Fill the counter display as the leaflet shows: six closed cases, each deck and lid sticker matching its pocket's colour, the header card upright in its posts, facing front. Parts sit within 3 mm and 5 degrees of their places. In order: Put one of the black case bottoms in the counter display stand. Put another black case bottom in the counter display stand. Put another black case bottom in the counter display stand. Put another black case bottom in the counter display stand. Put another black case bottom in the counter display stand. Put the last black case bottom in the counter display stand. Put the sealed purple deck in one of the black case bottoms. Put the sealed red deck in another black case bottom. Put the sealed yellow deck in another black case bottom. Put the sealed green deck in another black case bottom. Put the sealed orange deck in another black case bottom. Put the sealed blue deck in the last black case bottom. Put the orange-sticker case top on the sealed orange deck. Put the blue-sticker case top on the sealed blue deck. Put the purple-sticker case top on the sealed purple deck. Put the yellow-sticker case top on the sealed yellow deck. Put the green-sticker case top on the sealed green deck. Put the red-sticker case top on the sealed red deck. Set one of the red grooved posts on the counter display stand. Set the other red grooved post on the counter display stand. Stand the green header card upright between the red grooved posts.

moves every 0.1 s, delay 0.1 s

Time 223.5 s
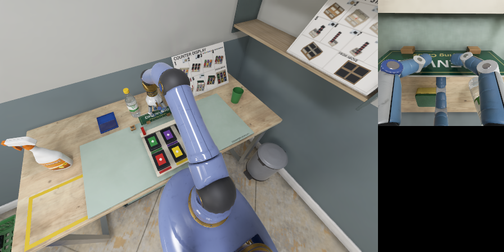C554 R452672406500600501400500502032t500476646i521512646m479512647e490572344

Rt500504500i496497500m505498500
Rt500504500i496497500m505498500
Rt500504500i496497500m505498500
Rt500504500i496498500m505497500
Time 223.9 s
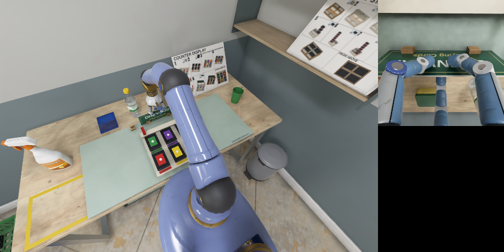C554 R452672406500600501400500502020t500482646i516509647m485509647e490572344

Rt500504501i496498500m505497500
Rt500504501i496498500m505497500
Rt500504500i496498500m505497500
Rt500506500i496497500m505497500
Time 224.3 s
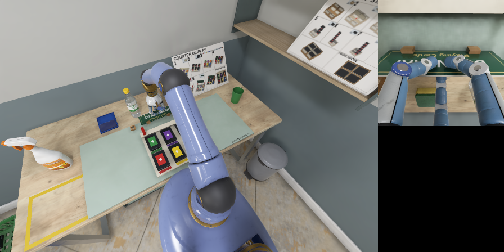C554 R452672406500600501400500502009t500487647i511507647m490506647e490572344

Rt500506500i495497500m505497500
Rt500506500i495497500m501499499
Rt500507499i499500499
Rt500504498i496498498m506496497
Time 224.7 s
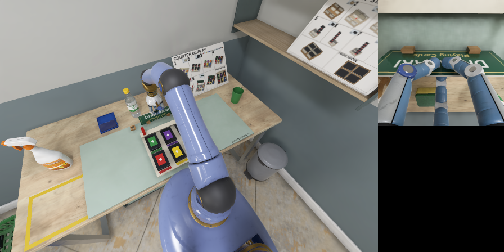C554 R452672406500600501400500502004t500492648i508504647m490506648e490572344

Rt500506496i493496495m511493494
Rt500506496i491495495m513492494
hold
Ri493497497
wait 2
R500495500
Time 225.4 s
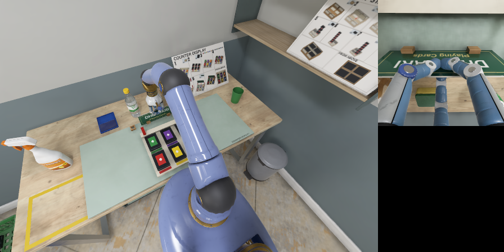C554 R452672406500600501400500502001t500492647i507503646m492505648e490572344

R500489500
R501483500
R501477499
R501470497
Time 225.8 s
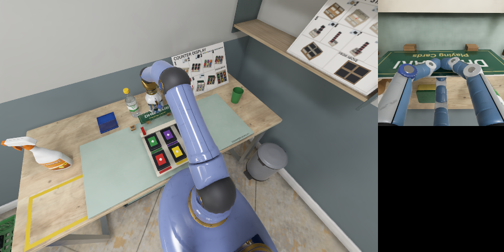C554 R452666406500600501400500502001t500492647i507503646m492505648e491568342

R503464493501500500500
R507462486502501499500
R510464480502502499500i492499496m511492493
R512474475502501500500
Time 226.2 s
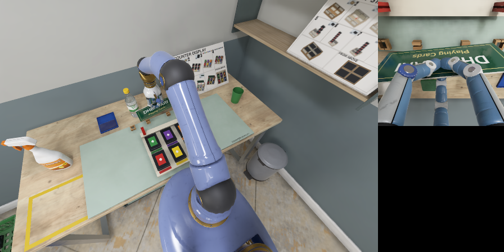C554 R455649400501600504400501504001t500492647i507502646m492505648e495556333

R514485473502501500500
R514493471502501499500
R512499473501501499500
R509504480501501499500
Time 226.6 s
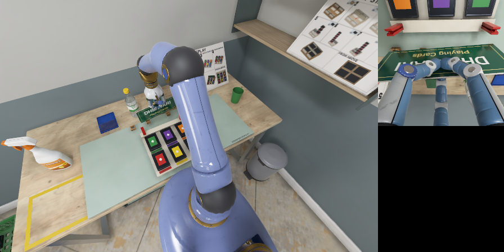C554 R460645390501600508400500505001t500492647i507502646m492505648e499545323

R506506489
R503504495
hold
hold
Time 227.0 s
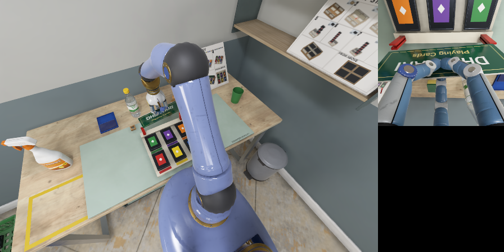C554 R462647385501600508400501506001t500492647i507502646m492505648e500543321

hold
R501502500502502503500
R502503501504504505500m511491493
R502503501503503504500
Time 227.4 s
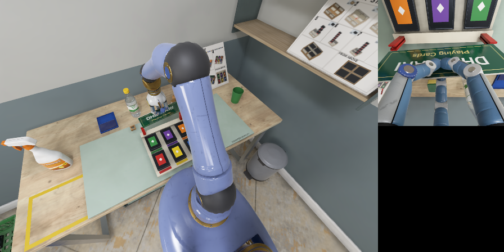C554 R463648385498599511400497509001t500492647i507502646m492505648e501542320

R501503500
R500504500
R500504500
R500504500
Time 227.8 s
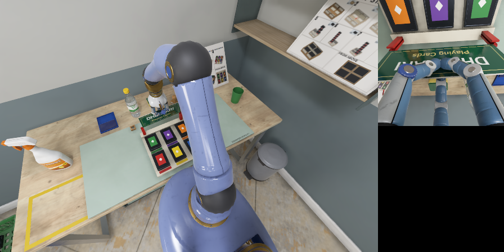C554 R463649385497599512401495510001t500492647i507502646m492505648e501542320

R500504500
R499503499
R499502499
R498501499
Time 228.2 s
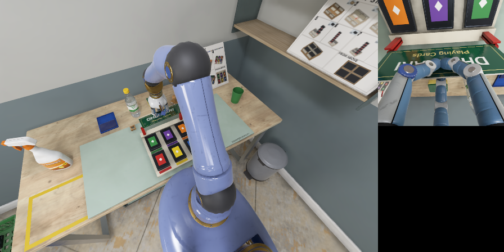C554 R462651385497599512401495510001t500492647i507502646m492505648e501543321

R498501499
R500502500500500501500
R501502500499500502500t500506497i493500497m511490492
R502503501499500502500
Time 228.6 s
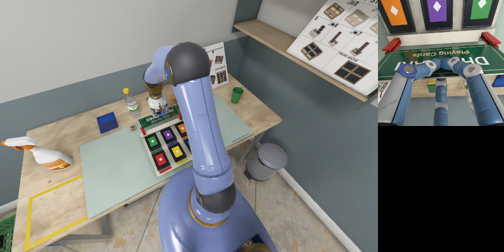C554 R462652385495599511401494510001t500492647i507502646m492505648e501543321

R502504501499500502500
R501504501
R501505501500500501500
R501506501500500501500
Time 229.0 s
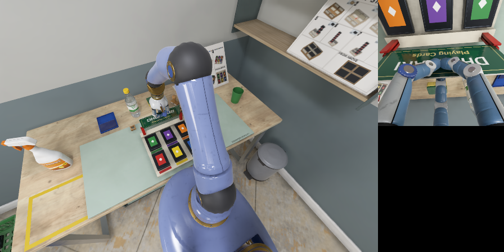C554 R463654386493599511401492510001t500492647i507502646m491505648e502544323

R501505500
R501503500
hold
hold
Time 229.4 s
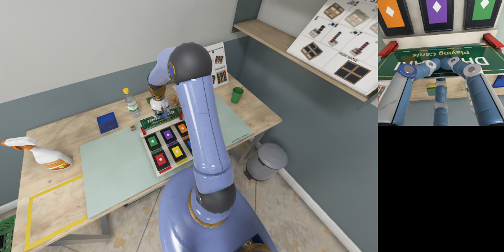C554 R463655386493599510401492510001t500492647i507502646m491505648e502545323

hold
R500503500500499500500
R500506500
R500509500499499499500
R500511500
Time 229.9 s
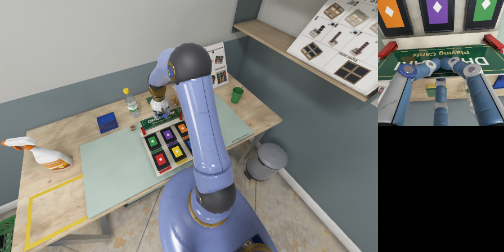C554 R463658386493599510401492508001t500492647i507502646m491505648e501546325

R500513500500500500500
R500513500
R500511500
R500510500t500504498i495500498m509493494
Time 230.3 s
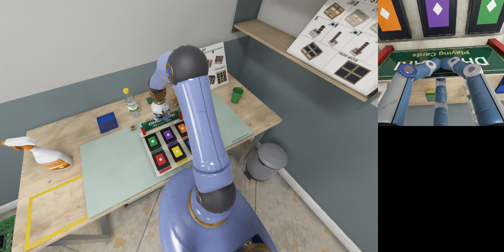C554 R463664386493599510401492508001t500492647i507502646m491505648e500548328

R500506499t500501499i498500499m503498498
Rt500499500i501500500m499500500
R500500500t500499500i501501500m499501500
Rt500498500i502502500m499501500
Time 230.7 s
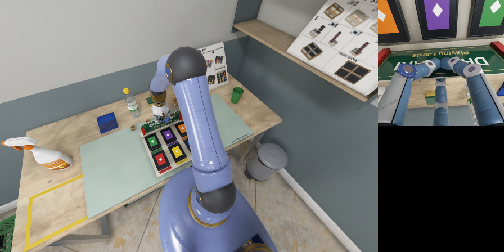C553 R463665386493599510401492508004t500490647i508502646m490506648e500549328

Rt500498500i502502500m498501500
Rt500494500i505504500m495503499
Rt500490500i509507501m491505499
Rm493504499
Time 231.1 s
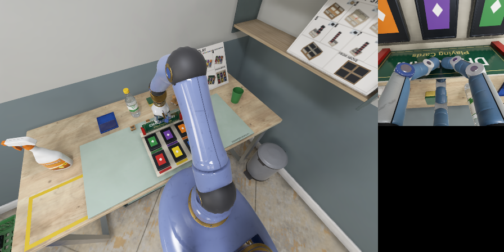C554 R463665386493599510401492508011t500486647i511505646m487507648e500549328

hold
hold
hold
hold
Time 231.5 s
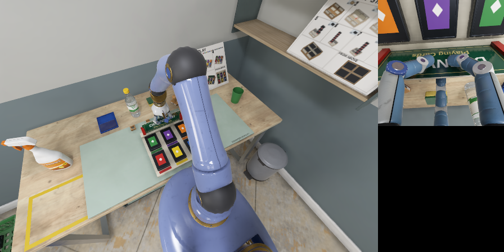C554 R463665386493599510401492508026t500479647i518510647m481511647e500549328

hold
R500490500m501500500
R501478500
R502470498
R502468496t500498500i502501500m498501500
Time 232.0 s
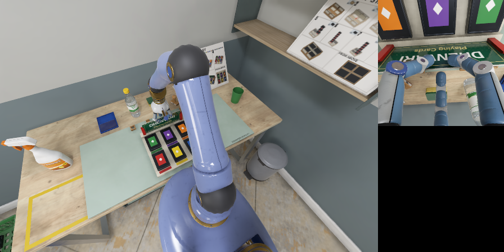C554 R463655385493599510401492508026t500479647i518510647m482511647e502545324

R505472489t500492500i507504500m493504500
R510477481t500487500i511507500m489506500
R515480472t500484500i515509500m486508500
R518483466t500483500i516509500m484509500
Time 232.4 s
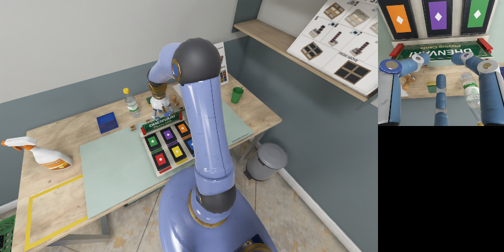C554 R468645375493599510401492509054t500464647i530518647m470517647e506537314

R520483462t500485500i514508500m486508500
R520483461
R519485463
R517487467
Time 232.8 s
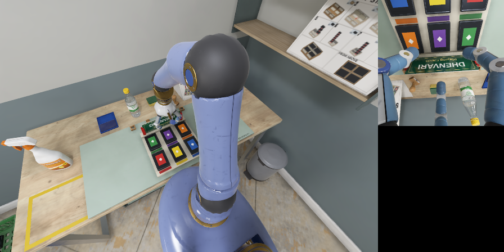C553 R477638359492599511401492508079t500452647i541524647m459524647e513530296

R513489474
R509492483
R504497493
R501500498
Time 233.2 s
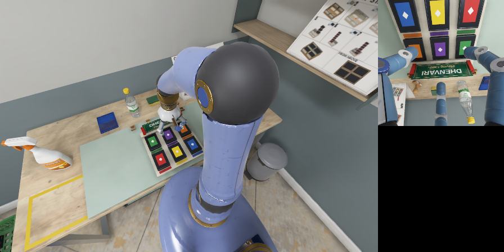C553 R480636353493599510401492508080t500452647i541524647m459524647e516528287

hold
hold
hold
hold
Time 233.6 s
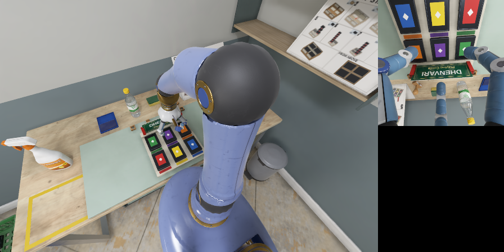C554 R480636353493599510401492508080t500452647i541524647m459524647e516528287

hold
hold
hold
hold
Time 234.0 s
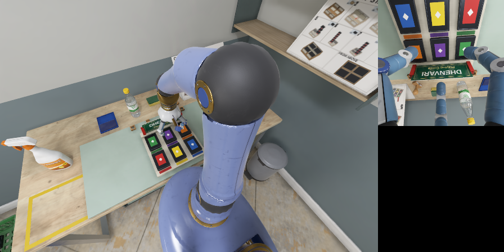C554 R480636353493599510401492508080t500452647i541524647m459524647e515528287

done
